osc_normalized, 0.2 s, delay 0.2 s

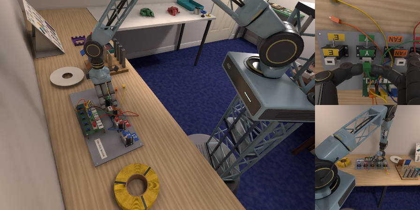R 770 -123 85, -4 4 -100, -44 89 6, 12, tips 0 -20 158, 30 105 172, 0 15 160, -30 95 176. Base. Camera 601 589 762, -14 -68 -72, -99 7 12

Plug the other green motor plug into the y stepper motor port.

[0.000, 0.000, 0.000, -0.004, -0.005, 0.000, 1.00, 0.000, 0.000, 0.000, 0.000, 0.000, 0.000, 0.000, 0.000, 0.000, 0.000, 0.000, 0.000, 0.000, 0.000, 0.000]
